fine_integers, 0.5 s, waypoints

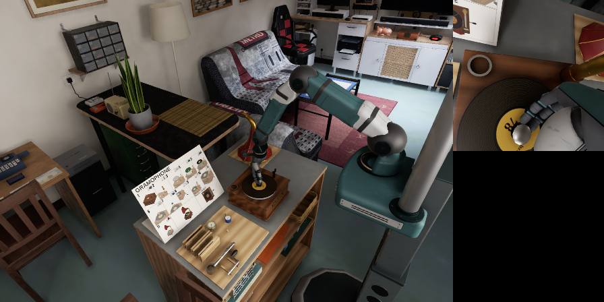R 529 45 155, -46 38 -80, 62 -51 -60, 40, tips 15 19 125, 24 73 125, 6 75 126. Base. Camera -8 891 1107, 52 -60 -60, -79 -61 -7
52934,4507,15537,-22947,-10863,3511,4013,1527,1905,12452,2376,7327,12524,609,7508,12558,0,0,0

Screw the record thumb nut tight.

53048,4835,15559,-24836,2680,-937,2547,1532,1907,12452,2276,7327,12524,715,6651,12303,3,0,9
